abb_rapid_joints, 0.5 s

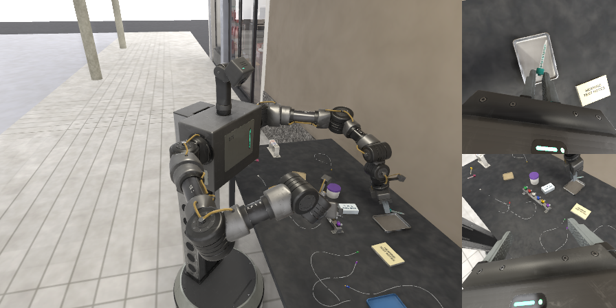R joints 87 41 -67 99 -67 29 -125, 535 -114 285, -6 77 -64, 97 19 14, 110. L joints 93 26 -108 69 -65 -13 153, 714 307 87, 39 15 -91, 35 -94 0, 14. Torso joints 756. Base. Camera 702 -854 891, -51 71 -49, 81 58 0
T_ROB_R: MoveAbsJ [87.3,40.6,-66.9,98.6,-67.3,28.6,-125.3], vmax, fine, tool0;
T_ROB_R: g_MoveTo 110.0;
T_ROB_L: MoveAbsJ [93.5,26.3,-107.9,68.5,-64.9,-13.4,152.9], vmax, fine, tool0;
T_ROB_L: g_MoveTo 14.2;
Set_torso [756.2];
Set_base [0.0,0.0,0.0];

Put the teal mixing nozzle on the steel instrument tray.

T_ROB_L: MoveAbsJ [87.0,23.7,-110.5,60.2,-56.7,-13.4,148.2], vmax, fine, tool0;
T_ROB_L: g_MoveTo 9.3;
